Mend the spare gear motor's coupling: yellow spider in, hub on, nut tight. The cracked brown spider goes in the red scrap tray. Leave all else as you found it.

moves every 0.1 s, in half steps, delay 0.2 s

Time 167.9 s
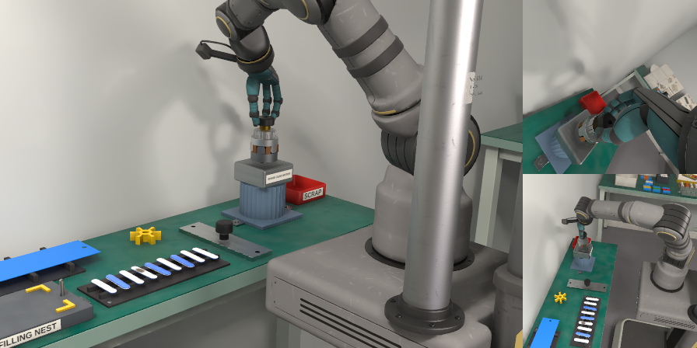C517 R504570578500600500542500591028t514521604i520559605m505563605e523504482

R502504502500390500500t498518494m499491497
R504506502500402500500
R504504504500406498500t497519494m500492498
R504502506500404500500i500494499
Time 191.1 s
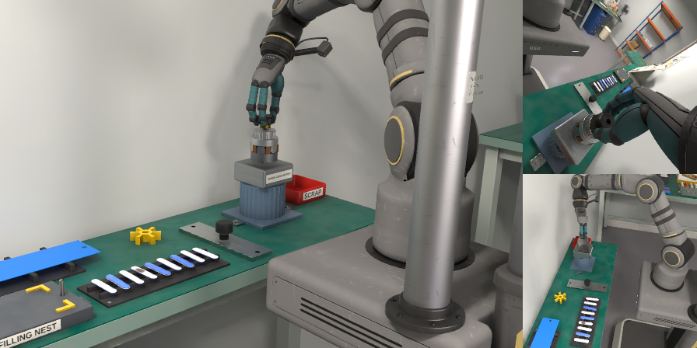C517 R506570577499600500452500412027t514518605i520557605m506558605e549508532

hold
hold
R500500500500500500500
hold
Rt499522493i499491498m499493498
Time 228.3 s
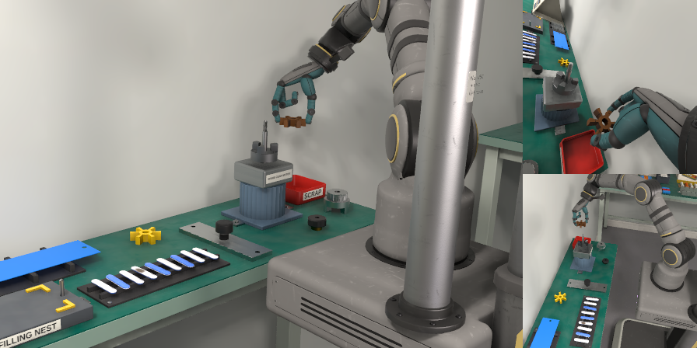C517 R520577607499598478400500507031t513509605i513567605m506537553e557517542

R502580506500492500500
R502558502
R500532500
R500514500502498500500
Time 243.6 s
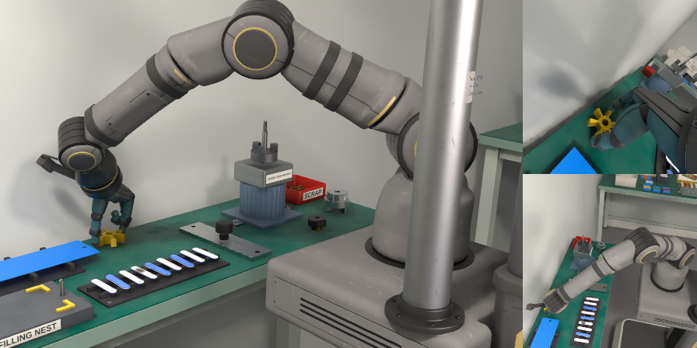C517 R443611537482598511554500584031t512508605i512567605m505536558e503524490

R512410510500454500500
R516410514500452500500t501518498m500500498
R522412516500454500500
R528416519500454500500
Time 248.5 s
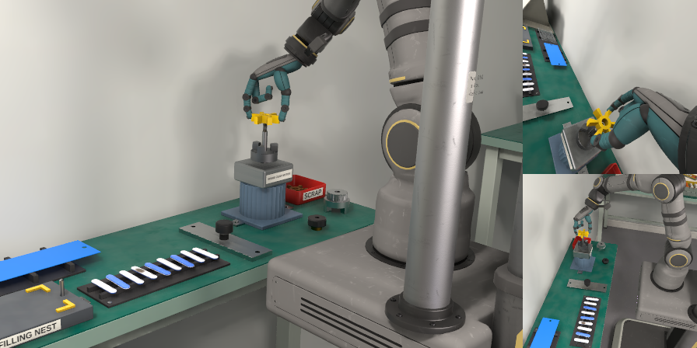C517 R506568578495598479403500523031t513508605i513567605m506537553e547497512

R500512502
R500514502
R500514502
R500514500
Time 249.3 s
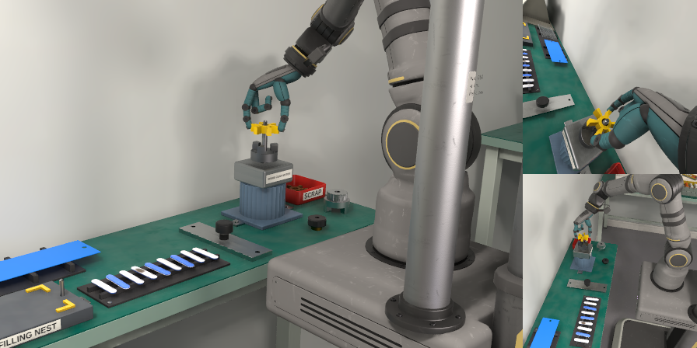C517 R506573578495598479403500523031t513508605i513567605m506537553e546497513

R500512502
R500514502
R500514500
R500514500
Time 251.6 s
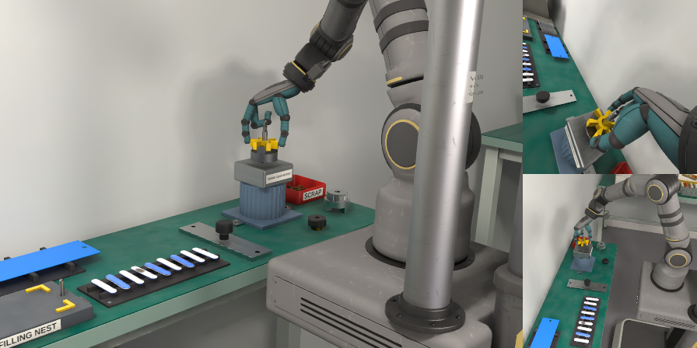C517 R506579578495598479403500523035t513505605i513569606m506537553e545498515

R520422506504500500500t500499500m500500505
R552440517506500498500m500500505
R589470526510500498500m500500504
R613506534510500496500
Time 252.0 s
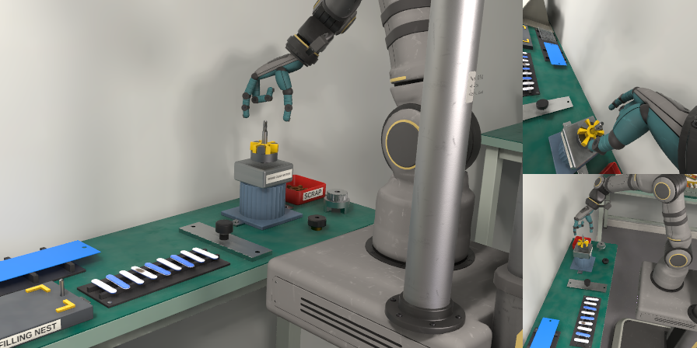C517 R506568578495598480403500523042t513501605i513576606m506537557e548496511

R619534536512502496500
R613560534512502496500
R601580530512502496500
R585600524512500496500m500500501e495522546
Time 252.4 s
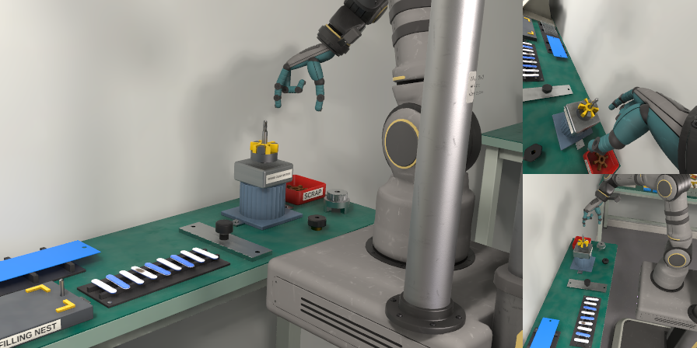C517 R523564583497599486403500524042t513502605i513577606m506537562e551496512

R564612519512500496500e491526550
R544612511512500496500e489526546
R526602505512502498500
R514582502510502498500
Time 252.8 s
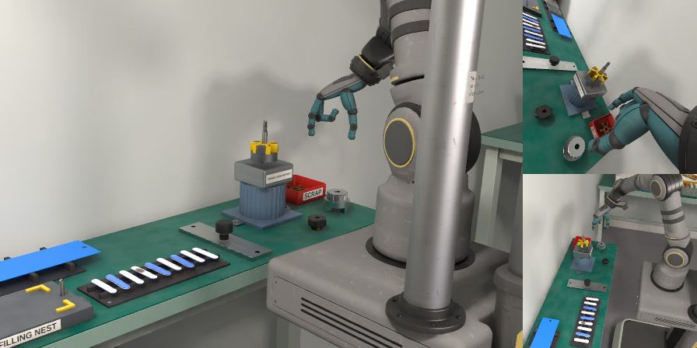C517 R538580588498600493403500524042t513502605i513577606m506537562e551499519

R506560500
R502534500
hold
hold
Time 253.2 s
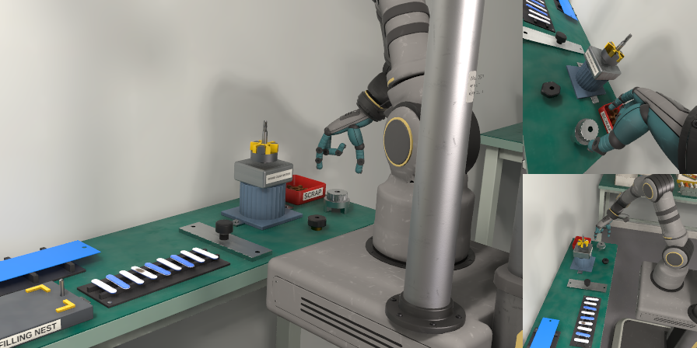C517 R542595589499600499403500525042t513502605i513577606m506537563e550503525

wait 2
Rt500499500i501502500m499500503
Rt500495500i503506500m499504519
Rt500491499i505510499m499519535
Rt500490499i506510499m499546538
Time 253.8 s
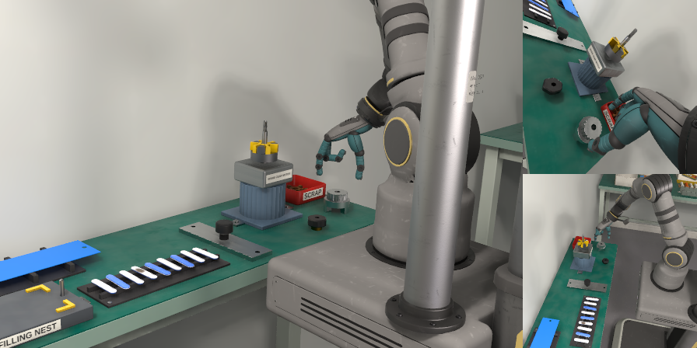C517 R542597589500600499403500525043t513502605i513577606m505537563e550503526

Rt500492499m500548525
Rm502534507
Ri501501500m502516500
hold
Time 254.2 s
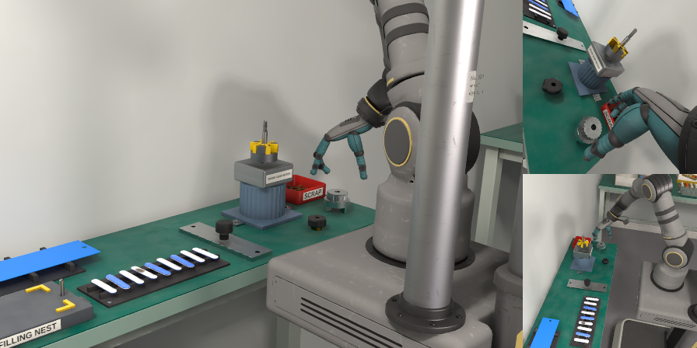C517 R542597589500600499403500525077t513491604i519588604m504573606e550503526

hold
Rm500501500
R500502500t500507501i500497501m500498500
R498516502t500513501i500492501m500492500
R498530502502500498500t500516501i500488501m500489500
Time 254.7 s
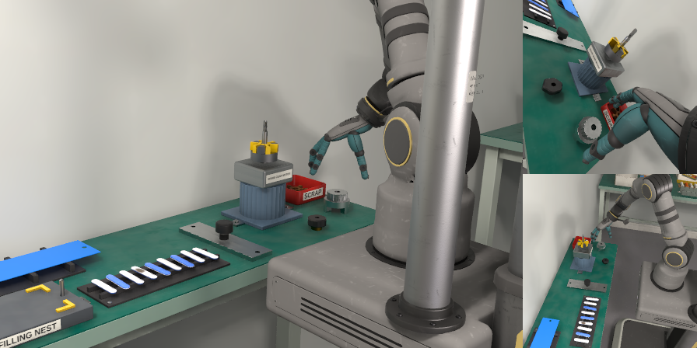C517 R542597589500600499403500525081t513490603i520589604m506589606e550503526

R498542502t500512501m500489500
R498544502t500505500m500489500
R498540502t500504500i500495499m500495500
R500534502i500498500m500495500
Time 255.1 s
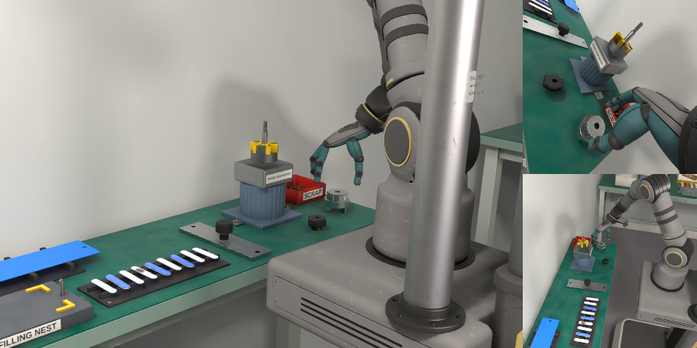C517 R542601589500600500403500525061t513504605i520576607m506579605e549505528

R500522500i500497500m500497500
Ri500501500m500499500
Rt500505500i500499500m500498500
Rt500500499i500500499m500499500
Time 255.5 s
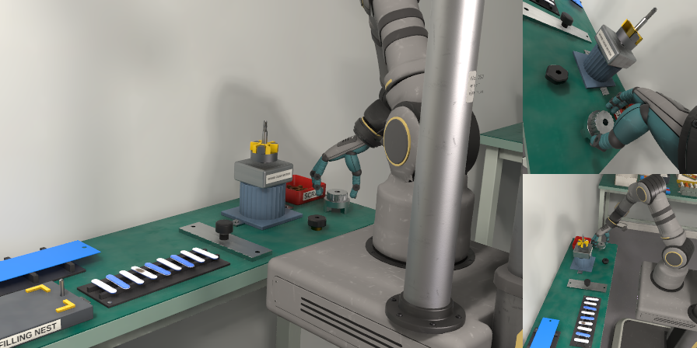C517 R542607589500600500403500525052t513508605i520573606m506572606e549507531

Rt500502500m500498500
Rt500498500i500498500m500500499
Rt500505500i500496500m500495499
Ri500494500m500495500
hold
Rt500504500i500495500m500495500
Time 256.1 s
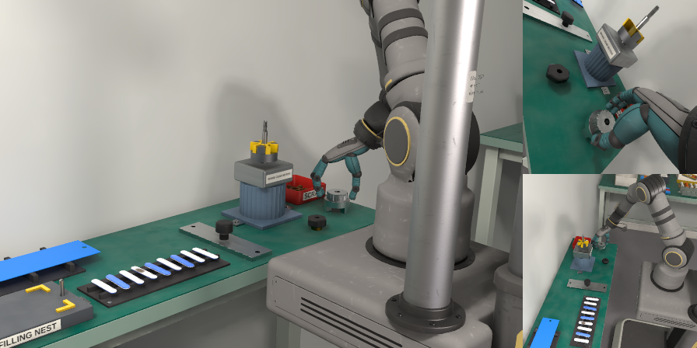C517 R542608589500600500403500525048t513510604i520571605m505570605e549508532

Rt500504500i500495500m500495500
Rt500499500i500495500m500495500
Ri500495500m500495500
Ri500496500m500501500
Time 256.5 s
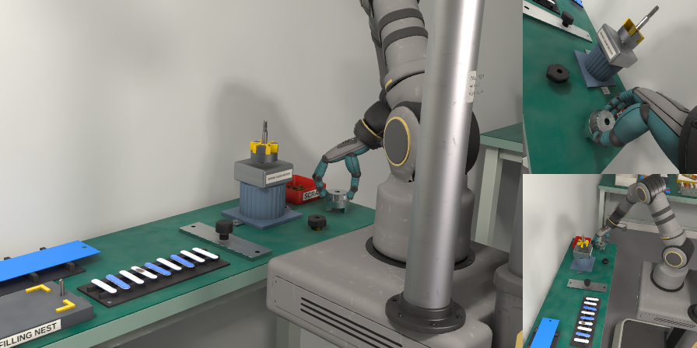C517 R542608589500600500403500525037t513515604i520565605m505563605e549508532

Ri500495500
Rt500501500i501500500m500499500
Rt500510499i500496499m500494499
Rt501515498i499494499m500491498
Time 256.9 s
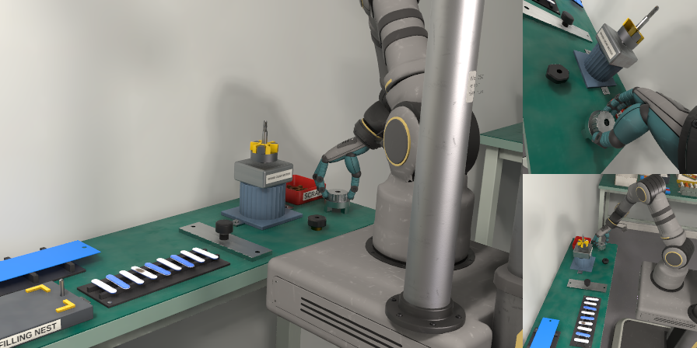C517 R542608589500600500403500525036t513512604i520560605m505563605e549508532

R500488500t501513498m500493498
R498470500t501514498i499494499m500493498
R494440500t501517497i499492498m499492497
R486410496
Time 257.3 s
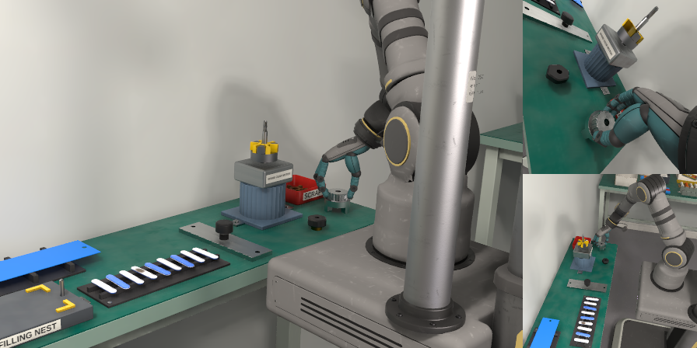C517 R542607589500600500403500525033t513515604i520559605m506560605e549507531

R472388491500502500500t501520495i499490497m499489496
R458378487500504500500t501523494i499489497m500488496
R442376481t502525493i499488497m500487496
R430380477500504500500t502525493
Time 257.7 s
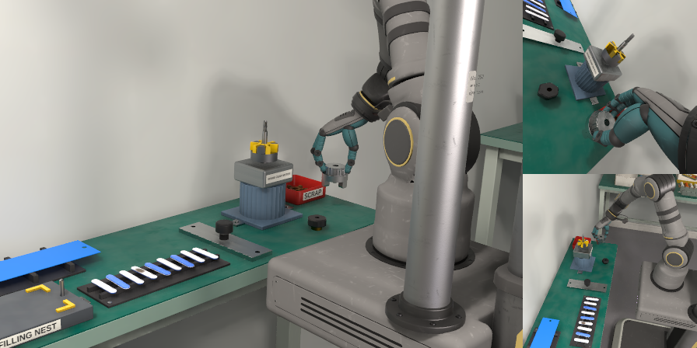C517 R539592588501600501403500526031t513515604i520559605m505560605e550502524

R419386476500504502500i498488497
R411392472500504502500
R405400470498504502500
R401408468498504500500
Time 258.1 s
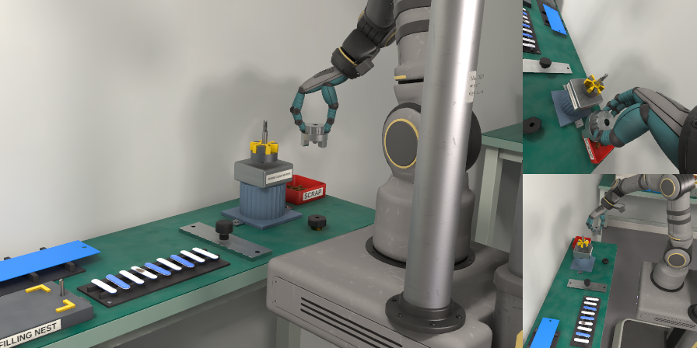C517 R527572585500600501404500528031t513516604i520559605m505560605e553495510

R407436472500504500500
R421478476500504500500
R446512483
R470532491
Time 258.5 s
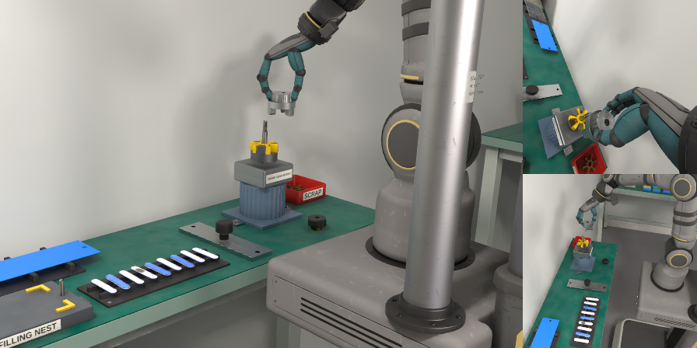C517 R513559580501600501405500530031t513516604i520559605m505560605e556492501

R488530498
hold
R500508502
hold
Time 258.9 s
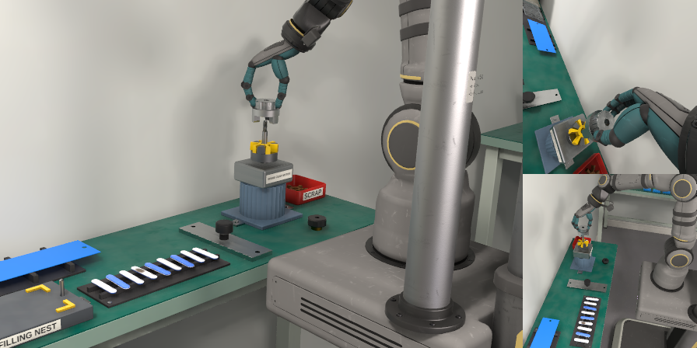C517 R506562577500600500405500531031t513516604i520559605m505560605e554492501

hold
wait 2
R500500500500502500500
R498502500500504500500
R498506500
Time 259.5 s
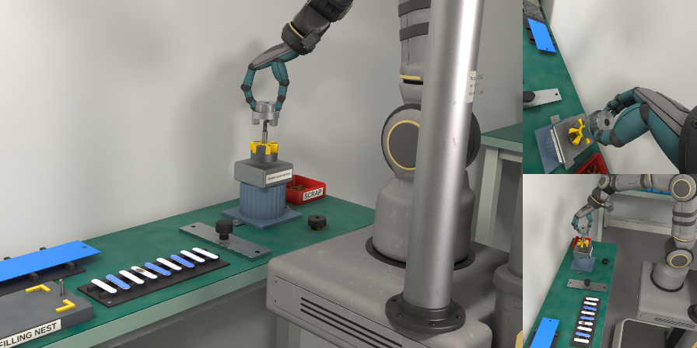C517 R506563578500600500405500531031t513516604i520559605m505560605e554492501

R500510500
R500514502
R500514502
R500514502
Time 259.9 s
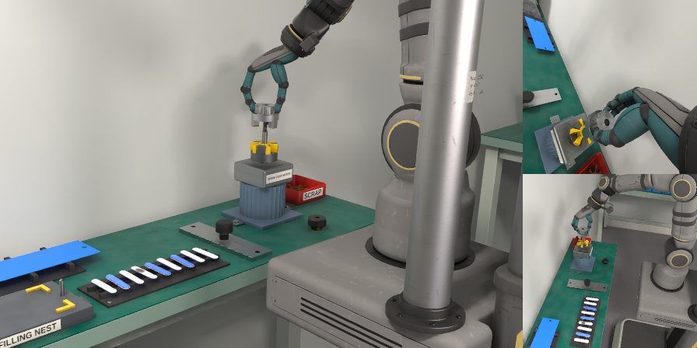C517 R505564577500600500405500533031t513516604i520559605m505560605e554492501

R500512500
R500512500
R500514500
R500514502
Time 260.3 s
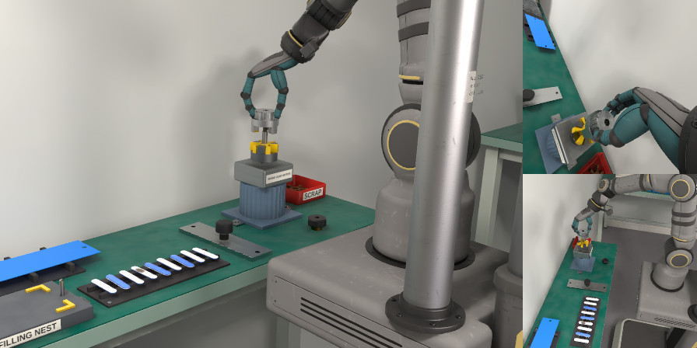C517 R505567577500600500405500533031t513516604i520559605m505560605e554492502

R500514502
R500514502
R500514500
R500512500
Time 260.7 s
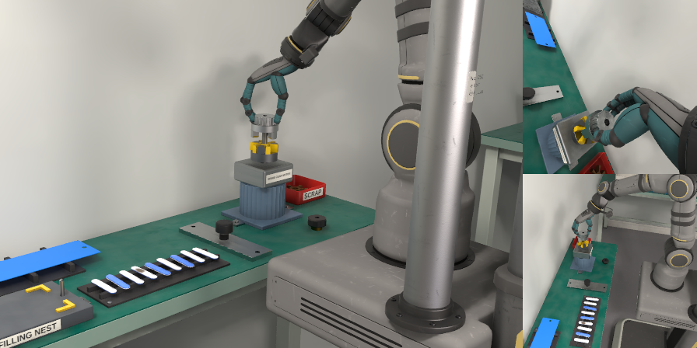C517 R505569577500600500405500533031t513516604i520559605m505560605e553493503

R500512500
R500512502
R500514502
R500514502
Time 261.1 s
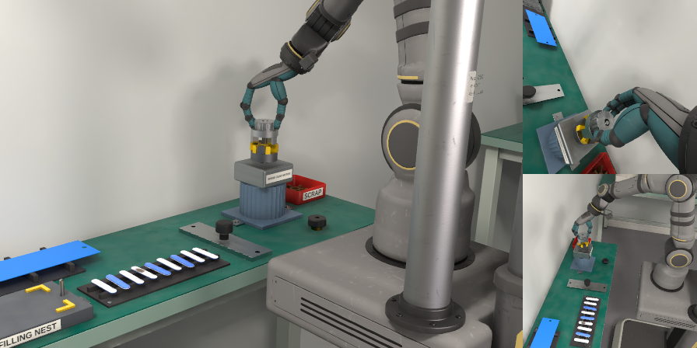C517 R505571577500600501405500532031t513516604i520559605m505560605e552493503

R500514500
R500514500
R502512500
R502508502
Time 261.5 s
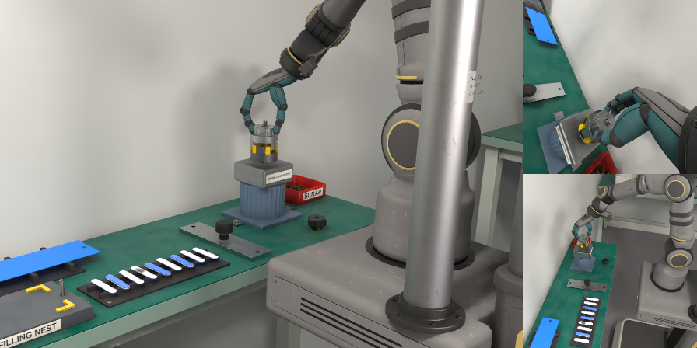C517 R505574577500600500405500533031t513516604i520559605m505560605e552493504

hold
R500502502
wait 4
Rt500513498i499493499m500493498
Rt500501500i500499500m500499500
Rt500499500i500501500m500501500
R500498500t500499500i500502500m500502500
R500482500t500499500i500502500m500502500
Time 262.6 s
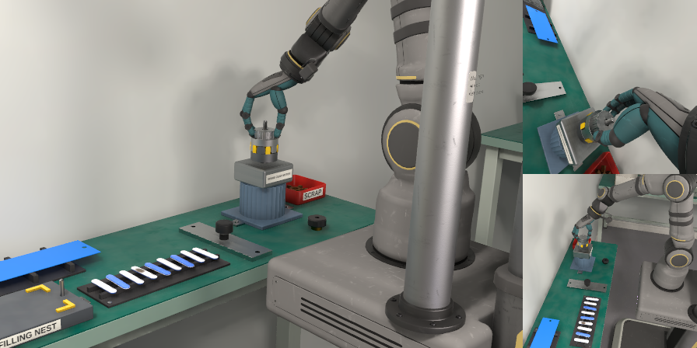C517 R505575578500600501405500533033t513514605i520560605m505561606e551493505

R502462500t500498500i500503500m500503500
R516444492500496500500t500493500i500509500m500508500
R534436481500492500500m500508500
R563446463500488500500t500496500
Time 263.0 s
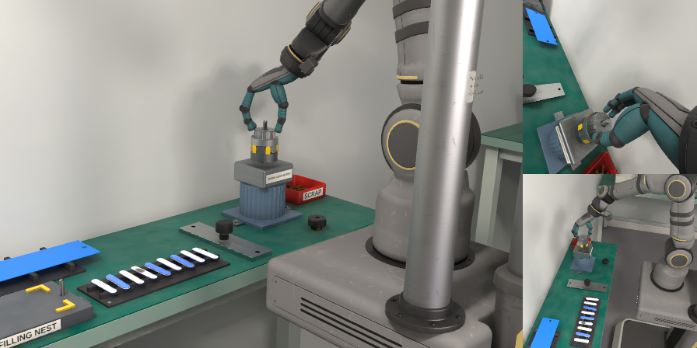C517 R506572577500600501405500533038t513512605i520563606m505564606e552493504

R587468450498484500500
R597510444498482500500t500501500i500501500
R589548448498482500500
R569586459498482500500
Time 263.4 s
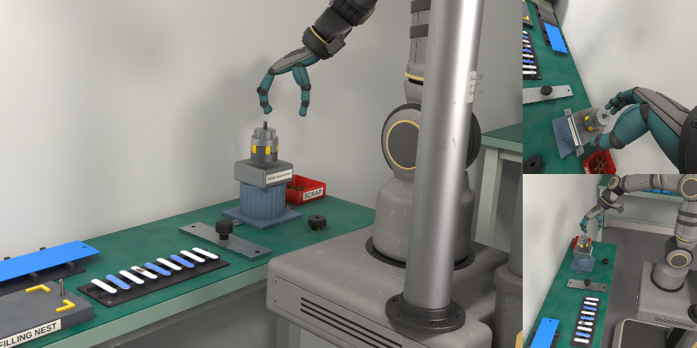C517 R517564571500600501403500526050t513507605i520570605m505571606e559491497

R549608471498482500500
R532622481498482500500
R520624490500484498500
R512616494500486498500e440522579
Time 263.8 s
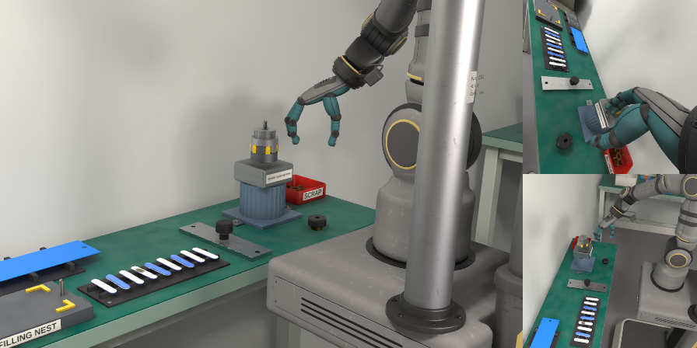C517 R528578564499600500401499515050t513508605i520570606m505571606e562491495

R508600496500488498500
R504576500500490500500
R502554500502492500500
R500532500
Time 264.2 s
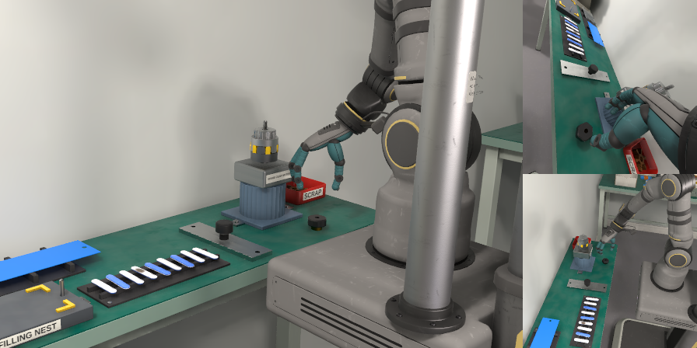C517 R530597563500600500400500507050t513508605i520570606m505571606e552494508

hold
R500504500500500500500
hold
hold
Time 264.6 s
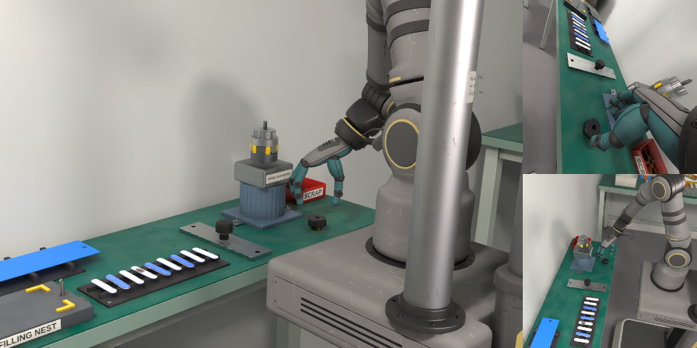C517 R530603563500600500400500504050t513508605i520570606m505571606e549497514

R502514500500498500500t500501500m500499500
R502530500t500507499i500497499m500496499
R502542500498496500500t500502500i500498500m500498500
R502542500t500506500i500497500m500496500
R500538500t500499500i500499500m500499500
